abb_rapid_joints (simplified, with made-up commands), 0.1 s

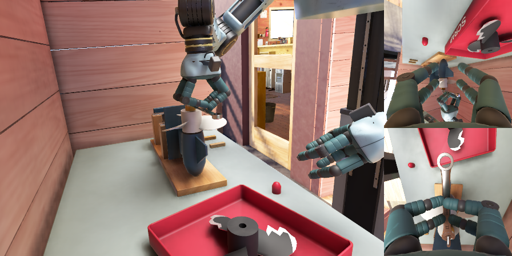R joints 44 15 -62 95 46 -103 59, 420 -25 215, 0 0 -100, 100 6 0, 0, tips 19 -12 110, 19 0 103, -19 8 109, -19 -12 110. L joints -32 75 -35 124 -108 -5 48, 270 167 145, 48 -67 -57, 81 58 0, 34, tips 19 25 131, 19 -25 131, -19 -25 131, -19 25 131. Torso joints 839. Base. Camera 605 536 355, -26 -92 -29, -96 29 -7
T_ROB_R: MoveAbsJ [44.4,15.3,-61.5,95.0,46.5,-103.4,59.4], v10, fine, tool0;
T_ROB_R: g_MoveTo 0.0;
T_ROB_R: Set_thumb [18.6,-11.6,110.0];
T_ROB_R: Set_index [18.6,0.4,102.9];
T_ROB_R: Set_middle [-18.6,8.0,109.0];
T_ROB_R: Set_ring [-18.6,-11.8,110.1];
T_ROB_L: MoveAbsJ [-32.5,74.7,-35.1,124.3,-107.7,-4.9,47.5], v10, fine, tool0;
T_ROB_L: g_MoveTo 33.8;
T_ROB_L: Set_thumb [18.6,25.3,131.1];
T_ROB_L: Set_index [18.6,-24.7,130.7];
T_ROB_L: Set_middle [-18.6,-25.3,131.0];
T_ROB_L: Set_ring [-18.6,25.0,131.3];
Set_torso [839.2];
Set_base [0.0,0.0,0.0];

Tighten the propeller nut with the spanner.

T_ROB_R: MoveAbsJ [45.1,14.5,-60.7,92.5,46.2,-103.0,60.1], v100, fine, tool0;
T_ROB_R: Set_thumb [18.6,-1.4,102.1];
T_ROB_R: Set_index [18.6,-1.4,101.0];
T_ROB_R: Set_middle [-18.6,-2.3,100.0];
T_ROB_R: Set_ring [-18.6,2.9,99.5];
T_ROB_L: MoveAbsJ [-31.6,74.5,-35.6,124.1,-108.0,-4.6,48.0], v40, fine, tool0;
T_ROB_L: g_MoveTo 33.7;
T_ROB_L: Set_thumb [18.6,24.6,131.0];
T_ROB_L: Set_index [18.6,-24.8,130.7];
T_ROB_L: Set_middle [-18.6,-25.4,131.0];
T_ROB_L: Set_ring [-18.6,24.7,131.2];
Set_base [0.1,0.0,0.0];
